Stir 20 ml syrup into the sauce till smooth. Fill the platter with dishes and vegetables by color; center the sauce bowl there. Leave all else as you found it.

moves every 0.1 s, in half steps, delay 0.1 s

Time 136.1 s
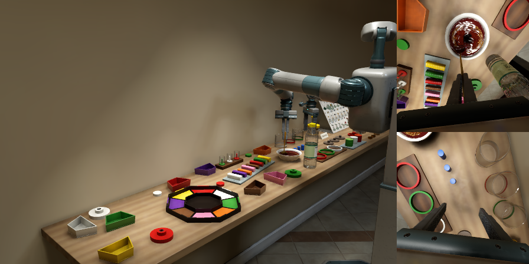C515 R696660851500600500477500597094e776600823 L635649769493594468597500478006e600549724

L602496513
L589498558
L548498594e583530560
L503500608
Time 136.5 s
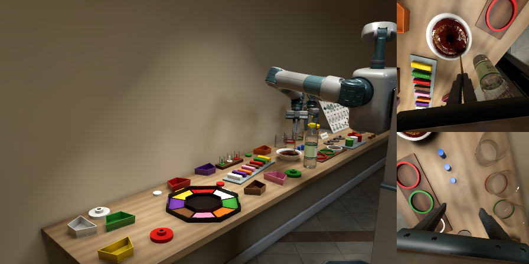C515 R696660852500600500477500597094e776600823 L651649772492594466598500478006e611552733

L446498591
L405500556
L389498496e453502470
L400498440e423480448
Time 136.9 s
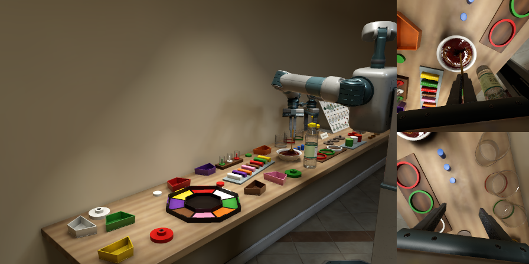C515 R696660852500600500477500597094e776600823 L645649786493594466598499478006e616556736

L442496399
L488498384
L544496399e464480469
L578496427e498490497
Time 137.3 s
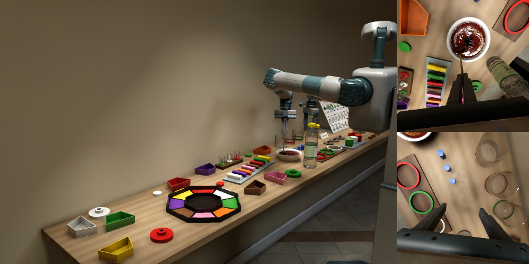C515 R696660851500600500477500597094e776600823 L633649771493594468597500478006e600550724

L570496457e513496510
L542498479e514500512
Le506502505
hold
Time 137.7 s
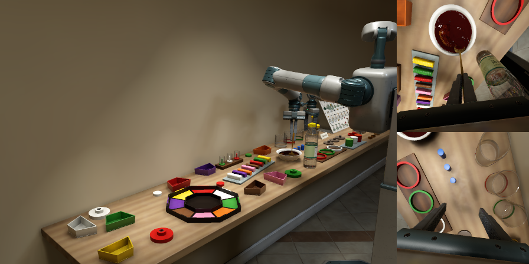C515 R696660852500600500477500597094e776600823 L643649764492594467597500478006e602549725

hold
hold
L534498522
L561498552
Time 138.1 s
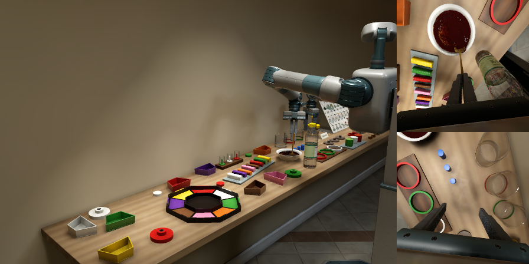C515 R696660852500600500477500597094e776601824 L643649764493594467598500478006e602549726

L562498586
L534498605e586530561
L478498604e561530542
L428498584e530526520
